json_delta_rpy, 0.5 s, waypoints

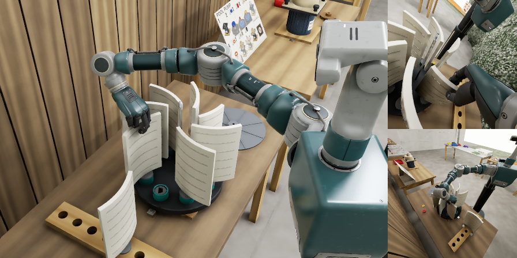R 499 -403 993, -5 1 -100, -78 62 4, 12, tips 15 31 124, 24 58 126, 6 58 126, -10 43 56, -22 42 51. Base. Camera 337 551 1801, -1 -76 -64, -100 -3 4

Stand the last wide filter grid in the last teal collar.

{"arm": {"position": {"x": -5.9, "y": 17.4, "z": 46.9}, "rotation": {"roll": 0.0, "pitch": 0.0, "yaw": -1.0}, "grip": 0.33, "thumb": {"thumb_x": -0.1, "thumb_y": -7.8, "thumb_z": 0.2}, "index": {"index_x": 0.1, "index_y": 12.2, "index_z": -0.7}, "middle": {"middle_x": -0.1, "middle_y": 11.8, "middle_z": -0.4}, "ring": {"ring_x": 0.2, "ring_y": -2.5, "ring_z": 6.2}, "little": {"little_x": 0.5, "little_y": -2.1, "little_z": 3.6}}}
